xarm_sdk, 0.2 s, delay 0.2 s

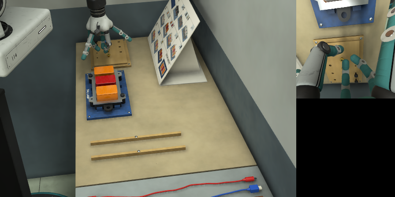R 233 476 92, 3 0 -100, -78 62 -3, 24, tips 0 -20 146, 112 -36 130, 11 16 146, -12 16 146, -113 -37 129. Base. Camera 802 -985 901, -21 80 -57, 97 23 -3
arm.set_servo_cartesian([233.3, 476.2, 92.0, -178.5, 1.2, -128.6])
arm.set_gripper_position(130)
arm.move_thumb(0.0, -20.3, 146.1)
arm.move_index(111.6, -36.5, 130.4)
arm.move_middle(11.3, 16.3, 146.3)
arm.move_ring(-11.8, 16.3, 146.3)
arm.move_little(-112.6, -36.7, 129.2)
base.move(0.0, 0.0, 0.0)

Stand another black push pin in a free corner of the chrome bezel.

arm.set_servo_cartesian([180.6, 561.2, 81.6, -178.8, 2.9, -110.7])
arm.set_gripper_position(131)
arm.move_thumb(0.0, -20.4, 146.1)
arm.move_index(112.5, -37.1, 129.0)
arm.move_middle(11.3, 16.4, 146.3)
arm.move_ring(-12.2, 16.3, 146.4)
arm.move_little(-113.1, -37.1, 128.8)
